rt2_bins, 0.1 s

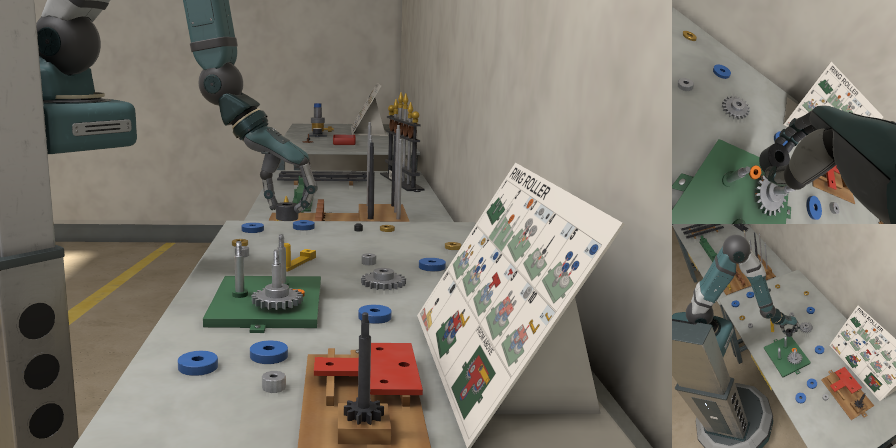R 265 -354 176, 0 0 -100, 46 -89 0, 32, tips 15 22 124, 24 69 126, 6 69 125. Base. Camera -599 -1261 437, 72 66 -23, 68 -74 1

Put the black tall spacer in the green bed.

0 128 128 128 128 128 128 209 128 127 129 128 127 127 128 128 128 106 128 136
